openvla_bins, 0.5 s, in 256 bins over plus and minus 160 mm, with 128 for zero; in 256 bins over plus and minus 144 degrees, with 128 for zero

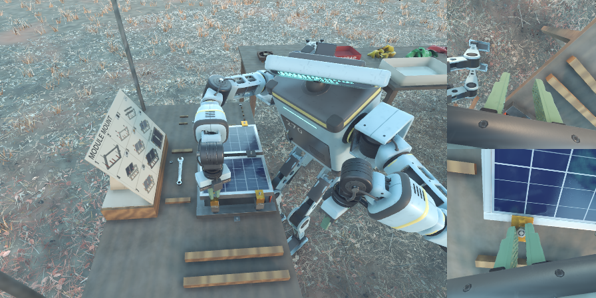R -34 166 867, 1 73 68, 92 -28 29, 12. L 322 220 720, -1 73 68, -82 38 -42, 34. Base. Camera 1643, 0 -73 -69

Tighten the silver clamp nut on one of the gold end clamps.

128 128 128 128 89 92 63 128 128 128 128 128 128 79 128 128 128
